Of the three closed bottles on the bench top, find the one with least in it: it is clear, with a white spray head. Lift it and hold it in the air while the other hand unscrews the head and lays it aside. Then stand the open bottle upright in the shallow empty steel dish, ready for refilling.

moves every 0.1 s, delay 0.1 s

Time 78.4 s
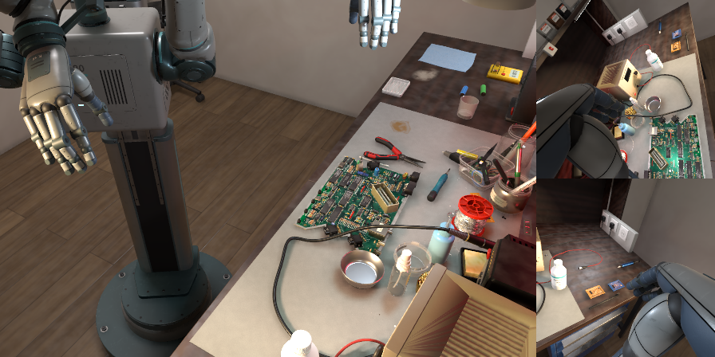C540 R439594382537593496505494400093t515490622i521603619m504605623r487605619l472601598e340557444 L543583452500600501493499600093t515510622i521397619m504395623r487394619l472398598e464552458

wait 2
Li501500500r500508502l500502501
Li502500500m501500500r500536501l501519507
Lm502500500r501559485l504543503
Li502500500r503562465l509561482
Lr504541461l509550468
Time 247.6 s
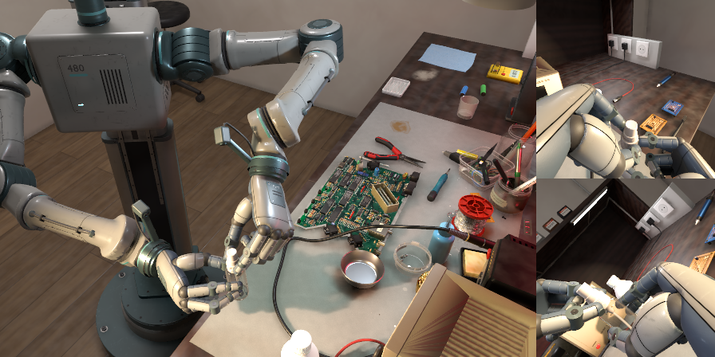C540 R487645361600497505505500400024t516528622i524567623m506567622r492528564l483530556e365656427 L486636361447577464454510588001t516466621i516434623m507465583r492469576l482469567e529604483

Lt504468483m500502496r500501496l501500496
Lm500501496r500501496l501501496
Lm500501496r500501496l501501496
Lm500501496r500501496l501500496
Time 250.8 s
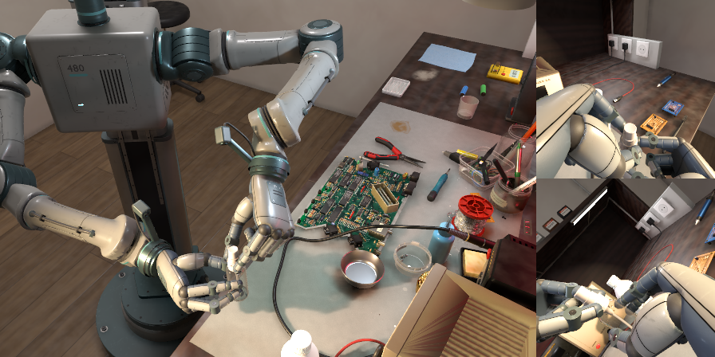C540 R487645361600497505505500400024t515528622i525565623m506567622r492528564l483530556e365656427 L486636361447577463454510588001t516468621i515437622m507468573r492472566l483469557e529604483

R500500502501508500500 L499499500508483507500r500499497
R500501503502515501500 L498498500515467513500
R499500503502519501500 L498497499516460518500t504480492i503518495
R499501502502520500500 L499498499513459521500t510477491i504522493l501500501
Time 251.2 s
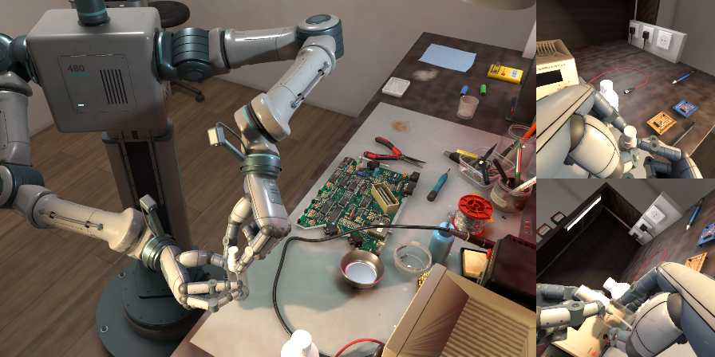C540 R487645362600498491491501400024t515528622i525565623m506567622r492528564l483530556e370663434 L486635361449576458428490569001t509469621i516438622m507467570r492471563l483469556e527595477

R501501503502521500500e522510518 L500499499510460523500t513473488i504526491
R501500503502520500500e516499506 L502500500507462523500t515472487i504530488
R500500501501512500500 L502499500503476515500t513471485i503533485
R499500499t511541478 L500500501501492505500t504476486i503526485
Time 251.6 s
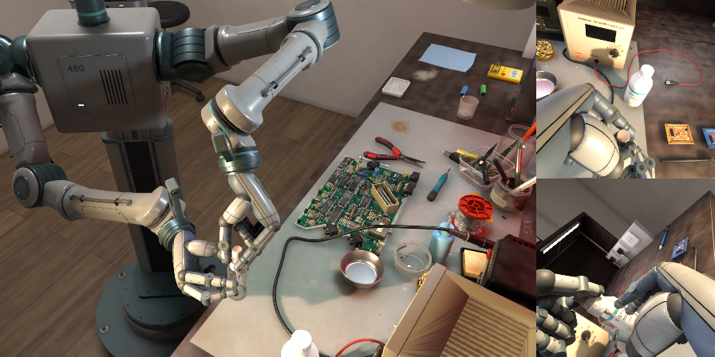C540 R487645362593498464464503407023t512528622i525564623m507568622r492528564l483530556e377665438 L486635360454566441412456519000t516458618i519449620m507468570r492471563l483469556e523589471

R499500499501501500500 Li504525486
L501500501t505469483i506530481
Rt514541478m498482493
Lt505475488i504524487r500500499
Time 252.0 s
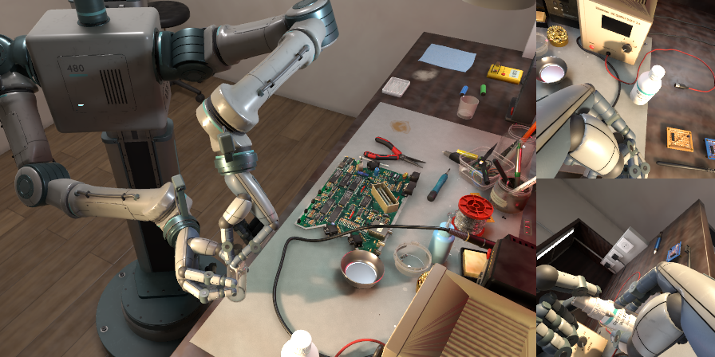C540 R487645362592499462462503408023t512527622i525564623m507568622r492528564l483530556e377665438 L486635359455566440413454516000t513457618i518450619m507468570r492471563l483469556e522589471

R499500498t515539480i495478493m499484493 L501500501t502492496i501509496r500500499
Rt515538481i495479494m499484494 Lt501502499i500499500r499500500l499500500
Rt515537482i496480494m499485494 L501499501t501504499i500498500r499500500l500500499
Lt501505499i500495501r500500499l501500500
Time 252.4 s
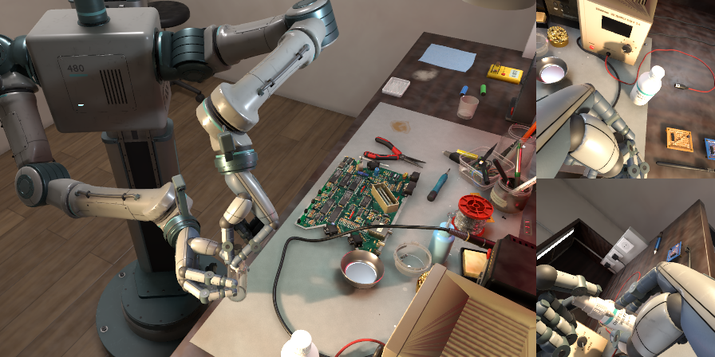C540 R487645362592498462462503408024t512527622i524564623m506568622r492528564l483530556e377665438 L486634359455566440412454516000t513459619i518449619m507468570r492471564l483469556e522589471

R499500498501500499500t514537482i498481494m500488495 L501499501t501517502i498478504m500499508r500500505l500499504
Ri497482495m500489496 Lt501518503i497471503m500498509r500499510l500500506
Lt501516503i497469502m500498509l500499511
Rt508536483m499491497 Lm500499505r499498509l500499507
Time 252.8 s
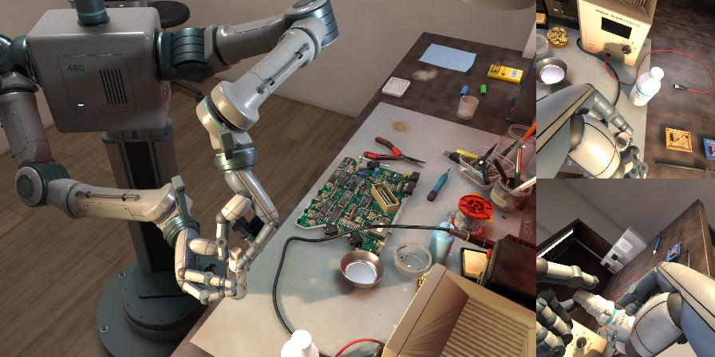C540 R487645362592498462462504408024t518526623i524564623m506565621r492528564l483530556e377665438 L486634359455566440412454516007t514472620i517433623m507467576r492471568l482469559e522588471

Rt502536484i497479494m500494498 Li499499500m500499503l500499507
Rt499535484m500496498 L500500500500500500500i500507500m500499503l500500505
Li500509500m500499503r500499502l500500505
Rt498535485m500495498 Lm500499503l500499502
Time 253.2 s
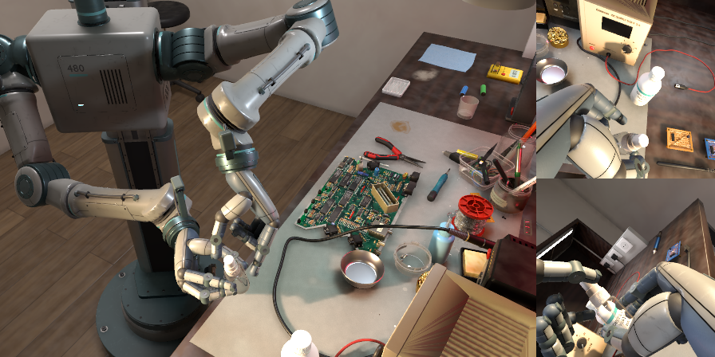C540 R487645361592498462462504408023t524526622i523566623m506563621r492528564l483530556e377665438 L487634360455566440413454516023t515480622i515419623m507465581r491469577l482468568e523589471

Lm500499503l500499502
Lm499499503
Rt501534485i498479494m500492497 Lt500501500
Lm500499502
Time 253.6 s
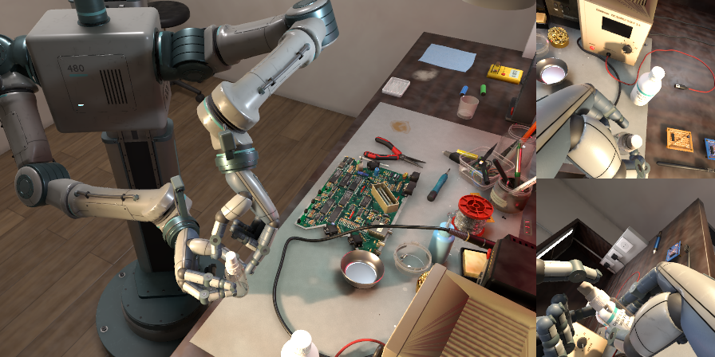C540 R487645361592498462462504408024t518527622i523566623m506566622r492528564l483530556e377665438 L487634360455566440413454516021t515480622i515424623m506464585r491468578l482468570e523589471

L500499500500501499500
Rt503534484m499489496 L500496500501504497500m500500501
L500492500502508494500
L500489499502512492500
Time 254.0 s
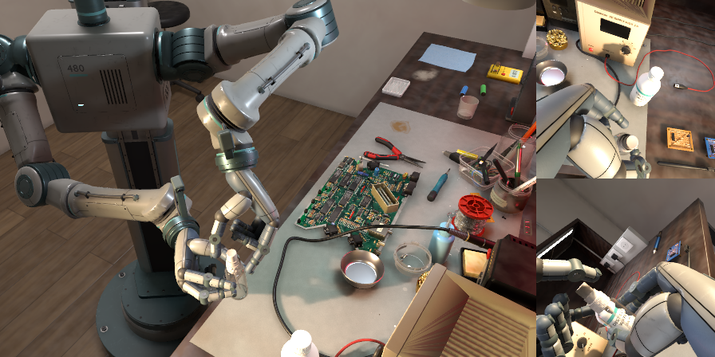C540 R487645361592498462462504408024t517527622i524566623m506567622r492528564l483530556e377665438 L487633360455567441412456518022t515481622i515424623m507463587r491468578l482468570e522588471

L500488499503514491500
L500489499503514490500
R500500500500499500500 L499491499503515490500
R500500500498496501500 L500494499503515490500
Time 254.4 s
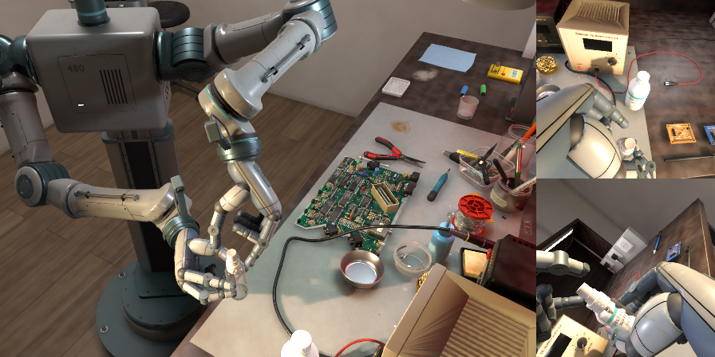C540 R487645361593498462462504408024t516528622i524566623m506567622r492528564l483530556e377665438 L487628360454577455412469536022t515481622i515424623m506464587r491468578l482468570e521585471

R500500499496492501500 L500497499503515490500
R499500498496489501500 L499498499502514490500
R499500498496489502500 L499498498502514490500
R500499499496489502500 L500498499503514490500
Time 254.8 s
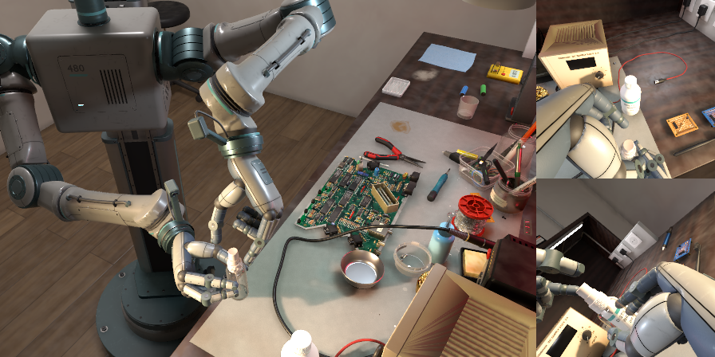C540 R487645361597498474474499403024t516528622i524566623m506567622r492528564l483530556e372663434 L487627360458585468418481554022t515481622i515424623m506464587r491468578l482468570e520583470

R500500499497489502500 L500499500503515490500
R500500498497489502500 L499499499503515490500
R500500498496489502500 L499498499503514490500
R500500498496489502500t503533485 L499498499503514490500
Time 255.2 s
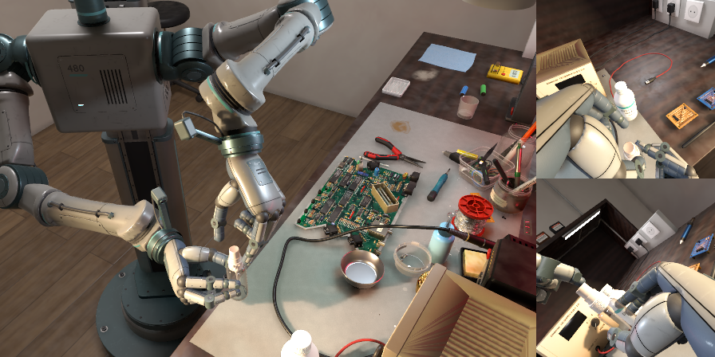C540 R487645362600500490490493401024t516528622i524566623m506567622r492528564l483530556e367659429 L487627360467592480430490571022t515481622i515424623m506464587r491468578l482468570e518581469

R500499498496489501500 L499498500503515490500
R501499498496490501500 L499499500503515490500
R501499499496490502500 L499499500503515490500
R500500499 L499499500503514490500
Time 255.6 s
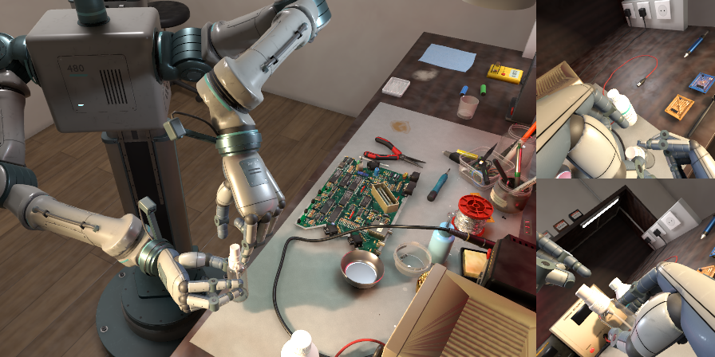C540 R488645361600502504505488401024t515528622i524566623m506567623r492528564l483530556e365656427 L487626360477597489444496583022t515481622i515424623m506464587r491468578l482468570e517580468

L499499499503514490500
L498499500503514491500
R500499500500499500500 L498499500502512492500
L499499500502511492500
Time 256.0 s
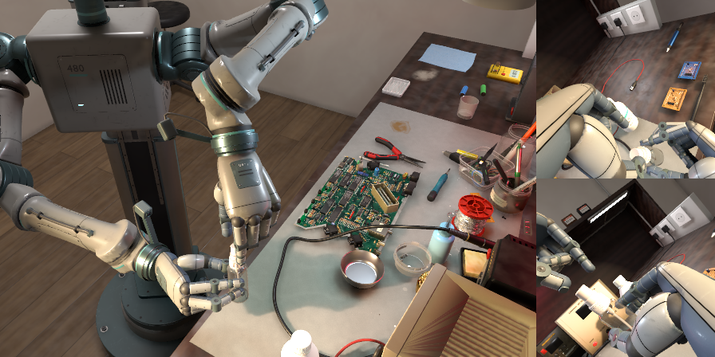C540 R487645361599504509510486401024t514528622i524566623m506567623r492528564l483530556e364654425 L487626360490600497463499593022t515481622i515424623m506464587r491468578l482468570e515578466

R500500500500500500500 L499499500502510493500
hold
L500500500
Rt506533485m500487495 L501500500500500500500
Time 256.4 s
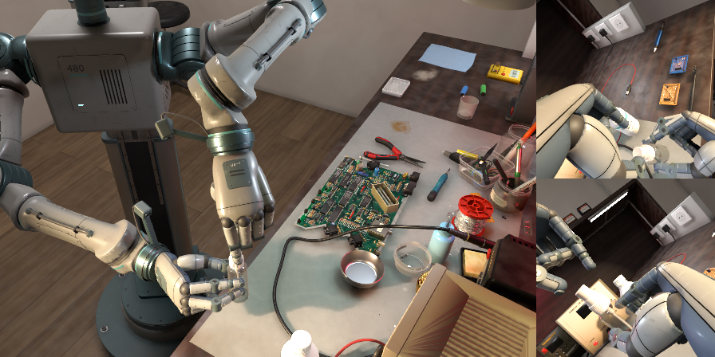C540 R487645361599504510510486402024t514528622i524566623m506567623r492528564l483530556e364653425 L487626360500600500476500597022t515481622i515424623m506464587r491468578l482468570e514577466

hold
L500500500
hold
Lt500503501i501495500m500498503
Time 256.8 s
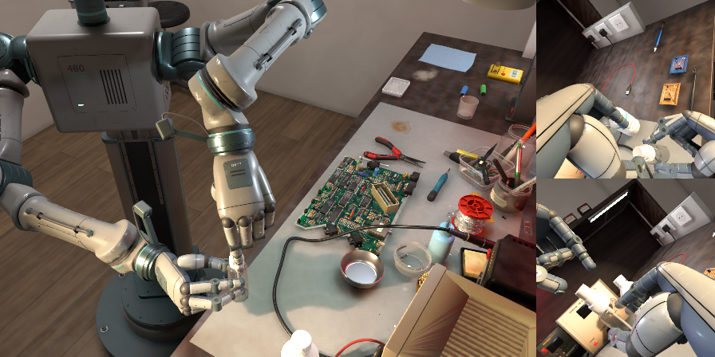C540 R487645361599504510510486402024t515528622i524566623m507567623r492528564l483530556e364653425 L487626360500600500476500597022t515481622i515424623m506464587r491468578l482468570e514577466

Lt500511502i502487499m499487519
Lt500521502i505478498m498467533
Lt501521501i505478497m498448532
Lt501519498i503484496m501443518
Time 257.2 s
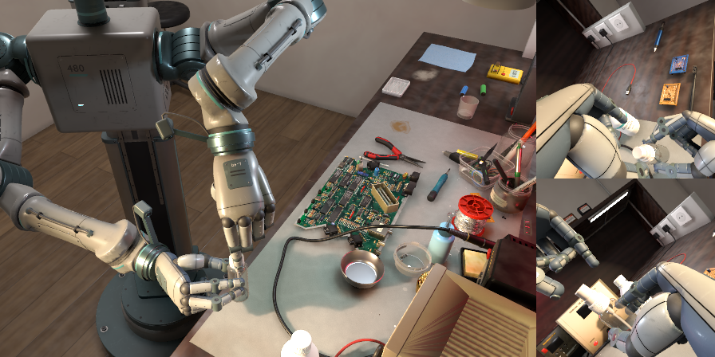C540 R487645362599504510510486402024t515528622i524566623m507567623r492528564l483530556e364653425 L487626360500600500476500597043t514491624i517412622m505453605r491468578l482468570e514577466

Li505492498m502462505
Lm502479499
Li503499500
Lt500494500i501505502m500506500
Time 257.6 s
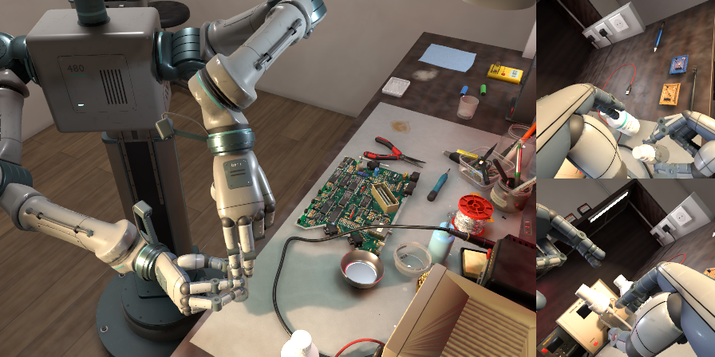C540 R487645362599504510510486402024t515528622i524566623m507567623r492528564l483530556e364653425 L487626360500600500476500597093t515509622i524397619m506397623r491468578l482468570e514577466

R500500500502500500500 Lt500487500i500511503m500513500
R501500500505500500500 Lt500487500i500511503
R501499500507500500500 Lt499488500i500511502m500512500
R500500500507500500500 L500501500t499488500i500510501m500512500
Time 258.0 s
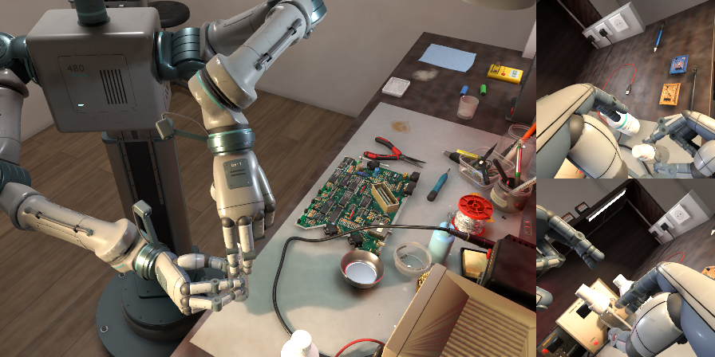C540 R488645362599503510510491401024t515528622i524566623m507567623r492528564l483530556e363651423 L487626360500600500476500597075t515497622i524407622m506408623r491468578l482468570e514577466

R500500500507500500500 L500503500t500490500i500514501m500512500
R500500500506500500500 L500506500t500492500i500514500m500512500
L500508501t500495500i500513500m500511500
R500500500501500500500 L500509501t500495500i500503500m500505500
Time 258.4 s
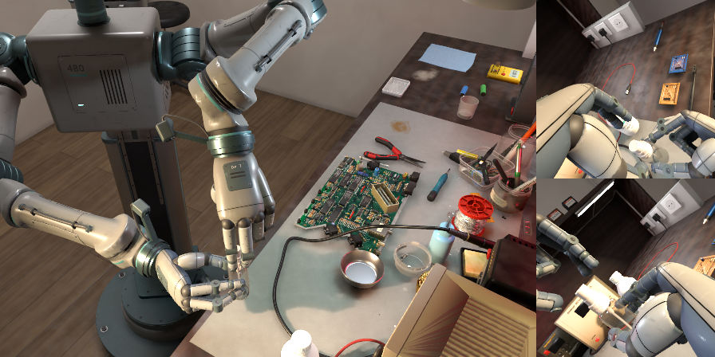C540 R488645362599502510510500401024t515528622i524566623m507567623r492528564l483530556e362647421 L487628360500600500476500597049t515486622i524422623m506422623r491468578l482468570e515578466

R500500500 L500508500t500494500i500504500m500504500
L501508500t500493500
L501509501t500500499i500504500m500503500
Rt507533485 L500509501t501490497i499508499m500508498r500501496l501501498
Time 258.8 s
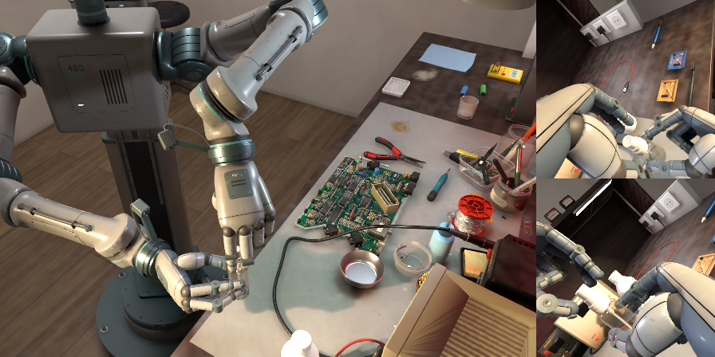C540 R488645362599502510510501401024t515528622i524566623m507567623r492528564l483530556e362647421 L487631361500600500476500597037t515479622i524427623m506428623r491468578l482468570e515579466

L500508501t500497499i500502499m500502499r500500499l500500501
L500507500t501486497i499506499m500506498r500501497l501500498
L500506500t499502502i500496501m500496501r500500501l500499502
L500506500i500496501m500496501
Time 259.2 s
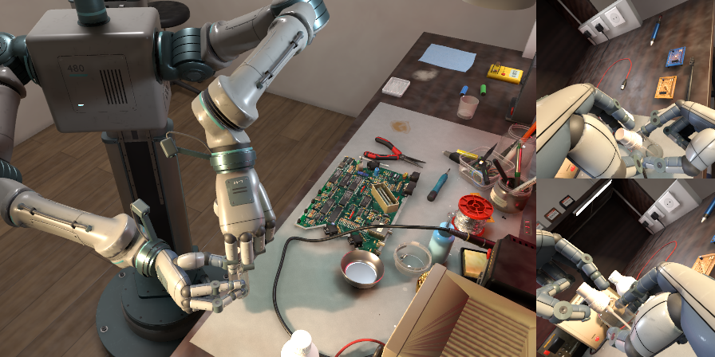C540 R488645362599502510510501401024t517527622i524566623m507567622r492528564l483530556e362647421 L487634361500600500476500597027t516474620i523432622m506432622r491469577l482468569e516580465

hold
hold
Rt503533485
hold
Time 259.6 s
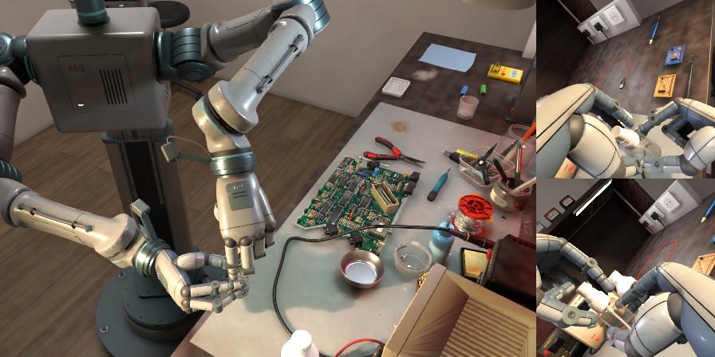C540 R488645361599502510510501401024t517527622i524566623m507567622r492528564l483530556e362647421 L487636361500600500476500597033t515476622i523428623m506428623r491469578l482468570e516580465

Rt504536483i496477493m499487494 Lt500494500i500506500m500504500
Rt505538481i496476492m499485493 L501499500
L502498500t500494500i500507500m500504500
L502499500t500495499i500507499m500504500
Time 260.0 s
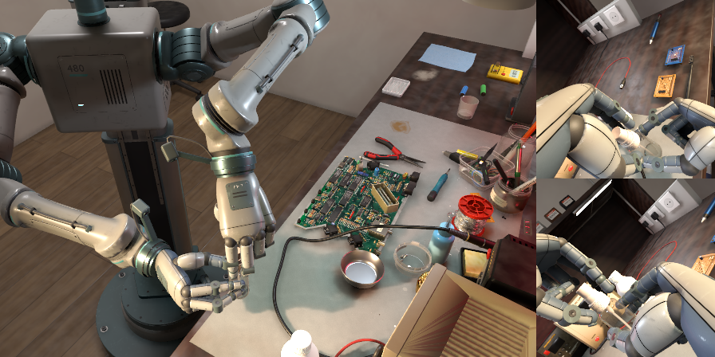C540 R488645361599502510510501401024t516528622i523566623m506566622r492528564l483530556e362647421 L487636361500600500476500597025t515472622i523433623m506431623r491469579l482468570e516580465

Lt500495500i500507499m500504500
Li500502500m500504500
Lt500501500m500504500
Lm500505500
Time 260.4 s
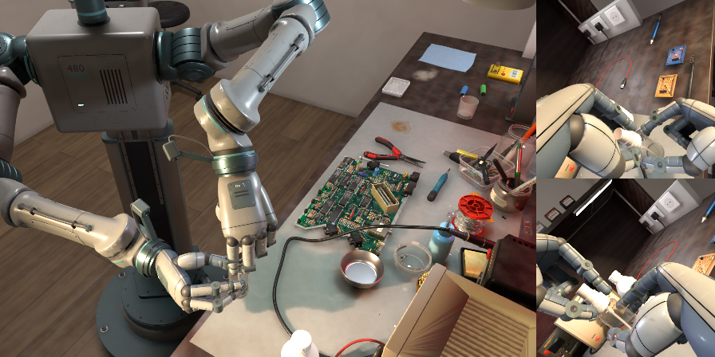C540 R488645362599502510510500401024t516527622i523566623m506566622r492528564l483530556e362647421 L488635361500600500476500597018t515469622i524436623m506435623r491469579l482468570e516580465

Lt502486495i499508498m500506498r500501498l500500499
Lt503474490i498513497m500510496r500501496l501501496
Ll502501496
Lt503474489i498514496m499511494r500501496l502501496
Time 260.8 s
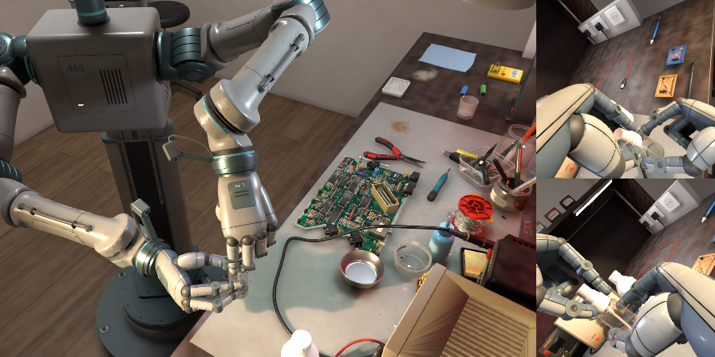C540 R488645362599502510510500401024t516527622i523566623m506566622r492528564l483530556e362647421 L488635361500600500476500597015t515467622i524437623m506437623r492469576l482468568e516580465

Lm499512494r500501496l502500496
Lr500501496l501501496
Lr500501496l501501496
Lr500501496l500501496
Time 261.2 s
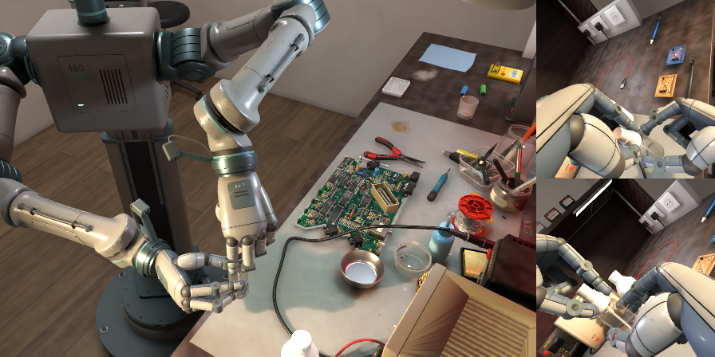C540 R488645362599502510510500401024t516527622i523566623m506566622r492528564l483530556e362647421 L488635361500600500476500597014t515467622i525438623m506437622r492470572l484469563e516580465

hold
Lr500501496l500500497
Rt504538481i498476493m499486494 Lr500501496
L500500500500496500500e500501498
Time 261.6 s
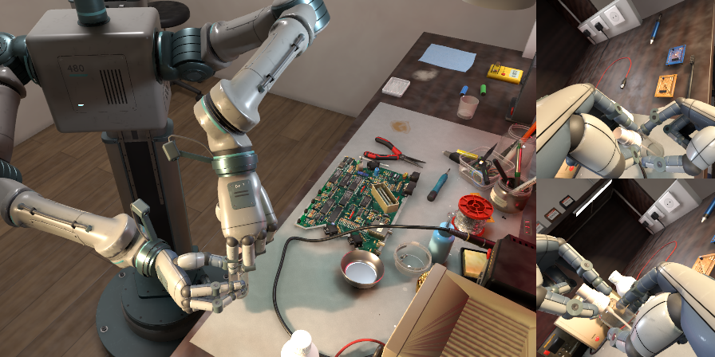C540 R488645362599502510510500401024t516527622i523566623m506566622r492528564l483530556e362647421 L488635361500600500476500597014t515467622i525438623m506437622r492472569l483470559e516580465

R500500500500503500500 L500500500500477500500r500500496l500499499
R500500501500506500500 L500499500500456500500
R498500501501507500500 L499499500500447499500t505474488i497514496m500514494
R498500501500507500500 L498499500500444499500t509471486i496515496m499517493r500499497
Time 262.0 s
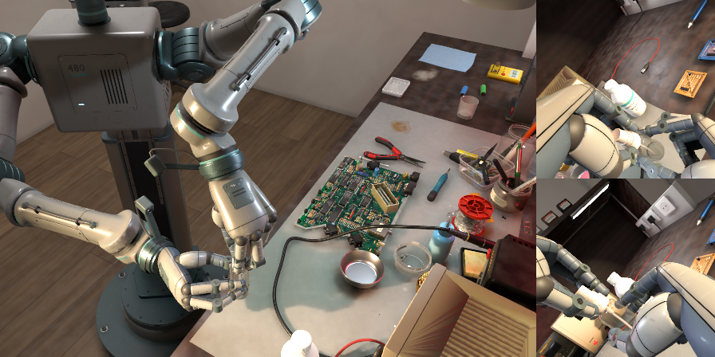C540 R488645362600502505505501400024t515528622i525566623m506567622r492528564l483530556e362649422 L488636361499600500437499578013t509466621i525439622m506435623r492472565l483469557e511576461

R499501500500507500500 L498499500501443499500t514468484i496515495m499519491
R499502499500508500500 L499500501501445499500t518467482m498522489
R499502499500508500500 L498500501501445500500t522467482i498510496
R499502499501508500500t510538481i496478493m500483493 L497499502501449500500t526467482i498505498m498524488
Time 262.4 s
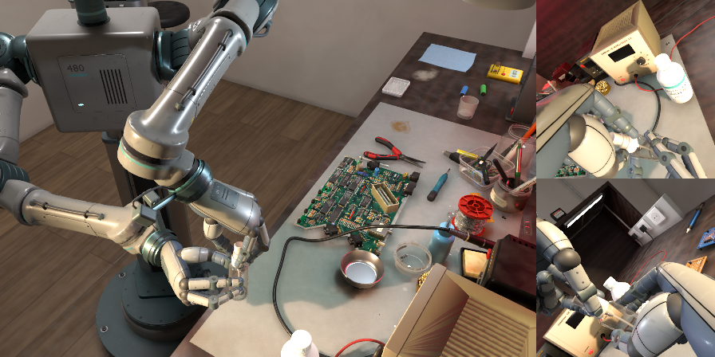C540 R488645362600502494494500400023t511528622i525564623m506569623r492528564l483530556e364653424 L488636361500600500400500495006t500463619i523449620m504434623r492471564l483469557e486570442

L497498501501466500500
Lt526470482m500528485
R500501499 Lt521472483m494532483
Rt513538481m497482493 Lt507477488i499509496m494533483
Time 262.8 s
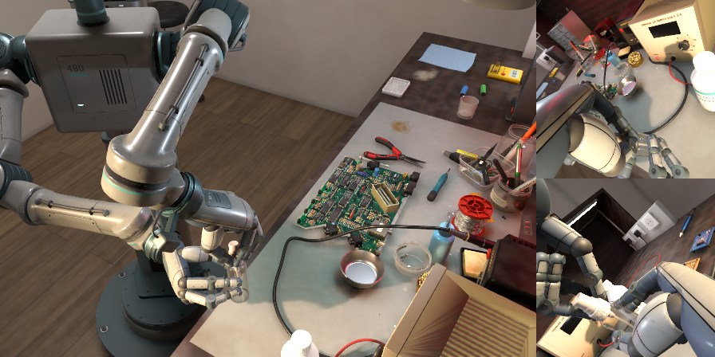C540 R487645362599502490490501401023t512528622i526564623m508569623r492528564l483530556e364654425 L487635361500600500406500466000t523450615i522444621m506448617r492471564l483469557e479573437

Lt497483491m499507498
Li497516494m500498503
Lt497486493i496513495m500494505
Rt508537482m500485493 L500499500t499493496i497509497m501492504r499500501l500500502
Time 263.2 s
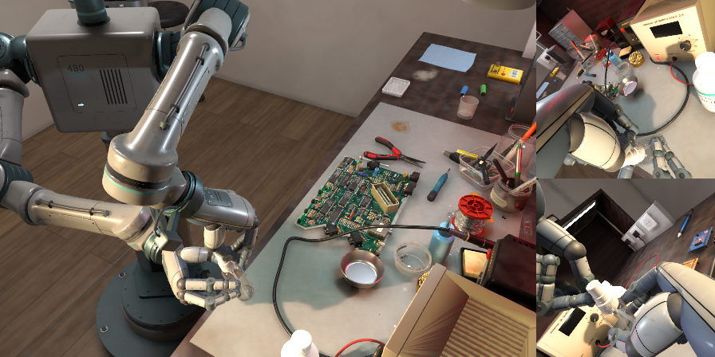C540 R487646362599502490489501401024t515527622i525565623m506567623r492528564l483530556e364654425 L487635361500600500406500465000t519449616i524442622m505455615r492471564l483469557e479573437

Rt508536483i495479494m500485494 L501496499t498511503i500496500m501482506r499499507l500500504
L501492498t496528506i500488501m501475507l500499511
Rt507535484m499486494 L501488497t496533506i500483501r500498511l500499512
L501483498t496532504i500484501m500484502
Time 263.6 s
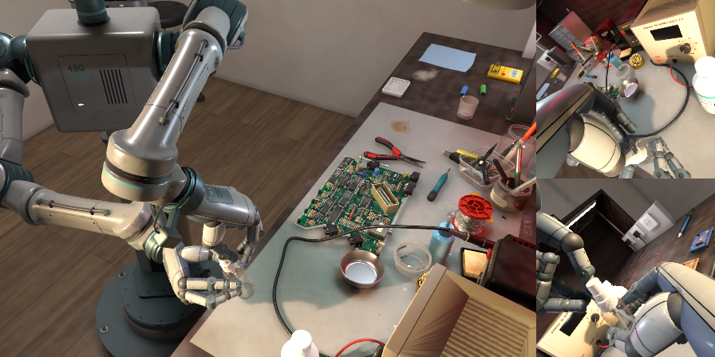C540 R487645362599502490489501401024t518527622i523566623m506566622r492528564l483530556e365654425 L488632360500600500406500466020t517467620i524432623m506431622r492470573l482469565e478572437

Rt504534484i498479494m500488495 L500481499t497524501
L501486500500515500500t497514499r500499502
Rm500491496 L501494501500535500500t499500500i500499500l500499502
L501498502499547500500t500494500
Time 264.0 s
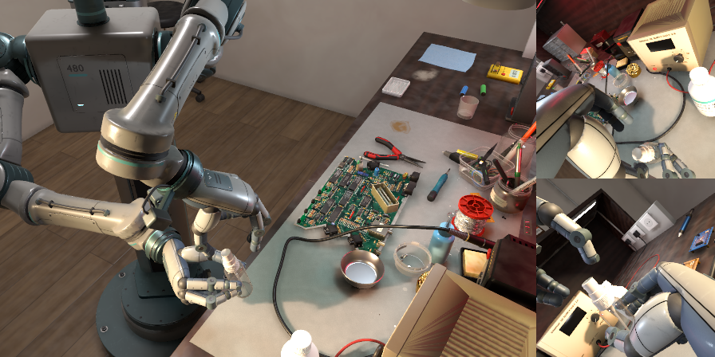C540 R487646361599502490490501401024t519527622i524566623m506566622r492528564l483530556e365654425 L488626360500600501400500490051t514490621i524423623m506423623r492468578l482468570e482568442

Rt502534485m499490496 L501499502499549501500
L500500502500549501500t501495500
L499501501500550500500
L499500501499549500500
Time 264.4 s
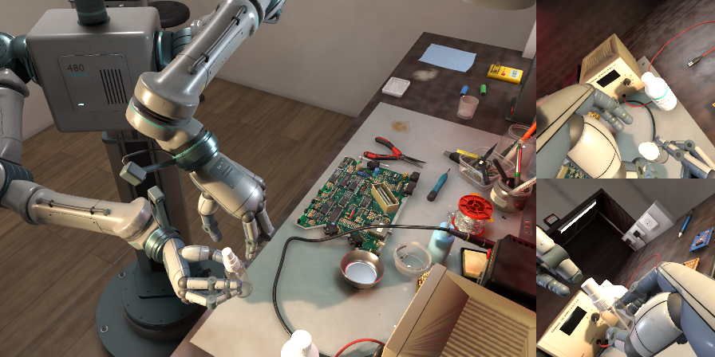C540 R487645362599502490490501401024t518527622i524566623m506566622r492528564l483530556e365654425 L487626360500600501416500554044t515483622i524423623m506423623r492468578l482468570e496566453

L500500501499547501500
L501500501499535501500
Rt502534485 L502501500500514501500
hold
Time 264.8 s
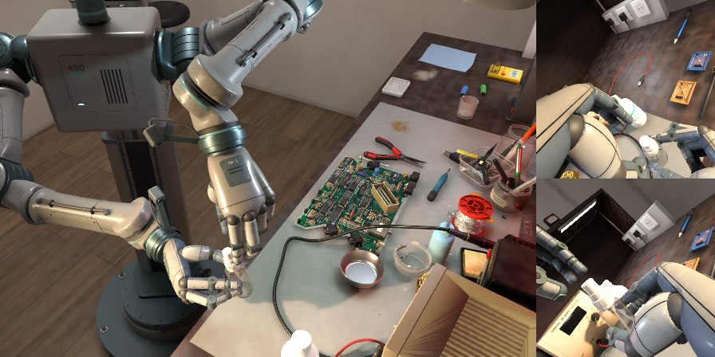C540 R488645362599502490490501401024t517527622i524566623m506566622r492528564l483530556e365654425 L487626361500600500460500592044t515482622i524423623m506423623r492468578l482468570e512575465

hold
R501499500499498503500 Li500503500m500502500
R502498499499495506500 L501500501500500500500t500497500i500505500m500505500
R501498498499493508500 Lt500496500
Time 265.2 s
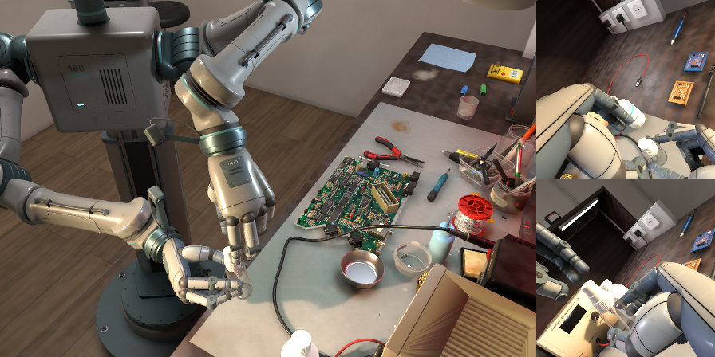C540 R488645362600506493493500400024t516527622i524566623m506567622r492528564l483530556e364650423 L487626361500600500460500591041t515482622i524425623m506425623r492468578l482468570e512575465

R500498498498492509500 L500501500t500496500
R500497498498493509500 L501505500499502503500t500496500i500503500r500501499
R501497498499493508500 L502510500498505506500t501488497i499507499m500506498r500501496l501501498
R502498499499495506500 L503513500497506507500t500497500i500502500m500502500r500501499l501500500
